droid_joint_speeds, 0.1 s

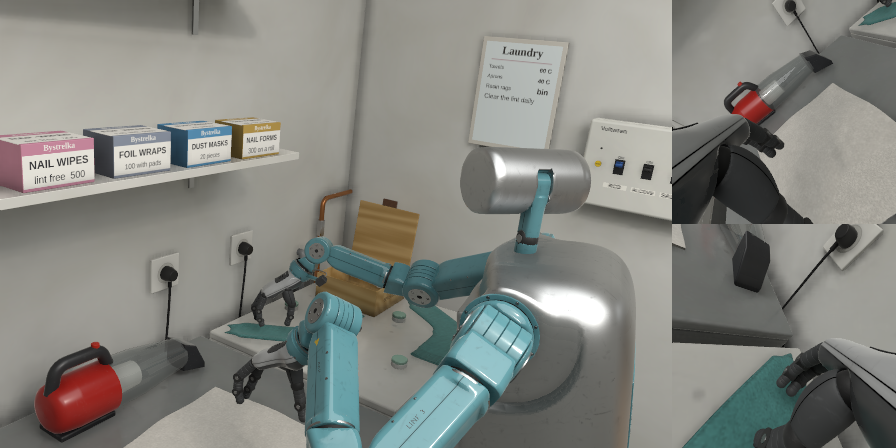R joints 64 15 -27 53 44 -68 -23, 680 -196 38, -1 -1 -100, 84 54 -1, 51, tips 15 14 124, 21 80 126, 4 80 125. L joints 31 60 -14 144 51 -98 51, 402 280 146, -1 -1 -100, -100 0 1, 96, tips 15 12 123, 21 -106 124, 4 -106 125. Torso joints 294. Base. Camera -49 1088 744, 40 -87 -28, -90 -43 9

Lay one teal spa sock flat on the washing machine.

[-0.08, -0.03, 0.00, -0.10, 0.00, 0.15, -0.08, 0.47, 0.000, 0.000, 0.000, 0.000, 0.000, 0.000, 0.000, 0.000, 0.000, 0.00, 0.00, 0.00, 0.00, 0.00, 0.00, 0.00, 0.00, 0.000, 0.000, 0.000, 0.000, 0.000, 0.000, 0.000, 0.000, 0.000, 0.000, 0.000, 0.000, 0.00]
